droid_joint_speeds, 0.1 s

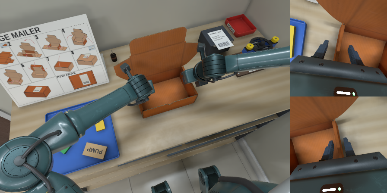R joints 111 27 -114 102 -101 65 -102, 533 -91 80, 44 0 -90, 1 -100 0, 30. L joints 116 33 -120 105 -99 61 -105, 533 138 81, 44 0 -90, 0 -100 0, 60. Torso joints 300. Base. Camera 196 174 678, 46 -10 -88, -29 -96 -5

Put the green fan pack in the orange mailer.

[0.15, 0.18, 0.28, -0.26, 0.80, 0.44, 0.18, 0.72, 0.13, 0.39, 0.04, -0.16, 0.61, 0.48, -0.17, 0.46, -0.001, 0.000, 0.000, 0.00]
